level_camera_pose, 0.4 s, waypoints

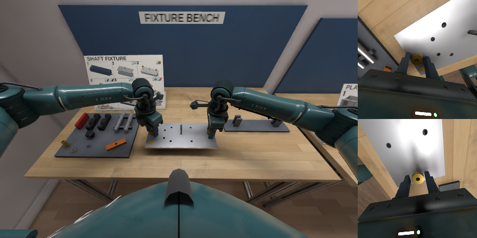R 138 432 341, 0 100 1, 7 -1 100, 37. L -117 431 345, 0 100 0, 75 0 -66, 37. Base. Head 0 46. Camera 494, 0 72 70, 100 0 0
R535608335500600501507499600037 L471608336500600500575500434037 B500500500 E500500

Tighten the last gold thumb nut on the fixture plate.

R535608335500600501423500564037 L470608336500600501597500523037
